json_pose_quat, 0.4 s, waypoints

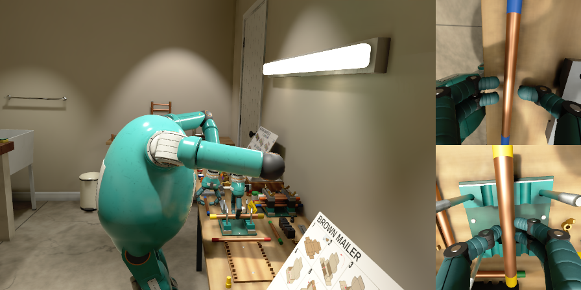R 330 -52 60, 0 -1 -100, 15 99 -1, 15, tips 0 -17 145, 12 15 146, -12 15 146. L 256 201 9, -15 3 -99, 98 -13 -15, 23, tips 0 21 129, 12 -19 131, -12 -19 131. Base. Camera -97 -1307 607, 25 95 -19, 97 -25 3
{"right": {"position": [0.330, -0.052, 0.060], "rotation": [0.001, 0.075, 0.997, -0.004], "gripper": 0.015, "thumb": [0.000, -0.017, 0.145], "index": [0.012, 0.015, 0.146], "middle": [-0.012, 0.015, 0.146]}, "left": {"position": [0.256, 0.201, 0.009], "rotation": [0.062, -0.752, -0.655, 0.046], "gripper": 0.023, "thumb": [0.000, 0.021, 0.129], "index": [0.012, -0.019, 0.131], "middle": [-0.012, -0.019, 0.131]}, "base": [0.000, 0.000, 0.000]}

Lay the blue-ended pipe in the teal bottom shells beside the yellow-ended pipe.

{"right": {"position": [0.330, -0.052, 0.048], "rotation": [0.001, 0.080, 0.997, -0.004], "gripper": 0.000, "thumb": [0.000, -0.002, 0.139], "index": [0.012, 0.002, 0.141], "middle": [-0.012, 0.003, 0.141]}, "left": {"position": [0.254, 0.199, 0.004], "rotation": [0.061, -0.752, -0.655, 0.047], "gripper": 0.012, "thumb": [0.000, 0.016, 0.130], "index": [0.012, -0.012, 0.131], "middle": [-0.012, -0.012, 0.131]}}
